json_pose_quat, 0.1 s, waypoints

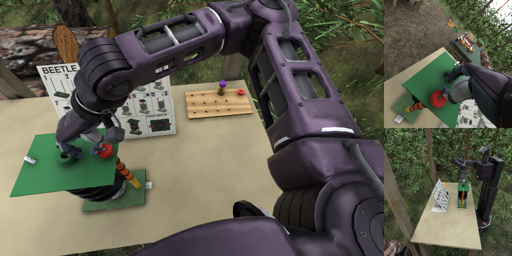R 345 106 298, 0 2 -100, 17 98 2, 18, tips 19 38 98, 20 66 105, 6 71 106, -8 33 55, -18 33 50. Base. Camera 115 -25 631, 51 -21 -84, -37 -93 0
{"arm": {"position": [0.345, 0.106, 0.298], "rotation": [0.002, 0.086, 0.996, 0.010], "gripper": 0.018, "thumb": [0.019, 0.038, 0.098], "index": [0.020, 0.066, 0.105], "middle": [0.006, 0.071, 0.106], "ring": [-0.008, 0.033, 0.055], "little": [-0.018, 0.033, 0.050]}, "base": [0.000, 0.000, 0.000]}

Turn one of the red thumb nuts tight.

{"arm": {"position": [0.334, 0.103, 0.293], "rotation": [0.000, 0.079, 0.997, 0.002], "gripper": 0.049, "thumb": [0.005, 0.009, 0.104], "index": [0.020, 0.065, 0.105], "middle": [0.005, 0.080, 0.107], "little": [-0.017, 0.032, 0.049]}, "base": [-0.001, 0.000, 0.001]}
